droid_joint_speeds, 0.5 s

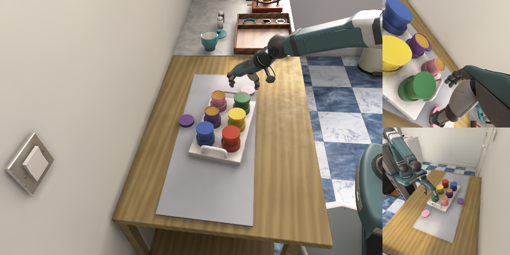R joints 18 12 106 23 -24, 591 -172 120, 0 -26 -97, 100 2 0, 78, tips 15 0 124, 21 93 125, 4 93 125. Torso joints 489. Base. Camera 400 683 806, 32 -62 -72, -92 -37 -10

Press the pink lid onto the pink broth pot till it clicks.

[0.26, 0.32, -0.15, -0.15, 0.05, 0.18, 0.000, 0.000, 0.000, 0.000, 0.000, 0.000, 0.000, 0.000, 0.000, 0.000, 0.000, 0.000, 0.000]
